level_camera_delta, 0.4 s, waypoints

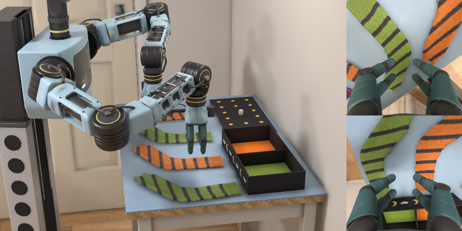R 47 757 1539, -1 100 -1, -3 1 100, 34, tips 19 -25 131, 19 26 132, -19 26 132, -19 -26 132. L -84 781 1806, 0 100 1, -63 1 -78, 34, tips 19 24 131, 19 -26 131, -19 -26 131, -19 25 131. Base. Camera 861, -1 39 92, 100 3 0

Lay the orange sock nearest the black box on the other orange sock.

R548523575501495499496t500502500i500498500m500498500r500502500 L460539419499524500495t500499500i500503500m500503500r500498500
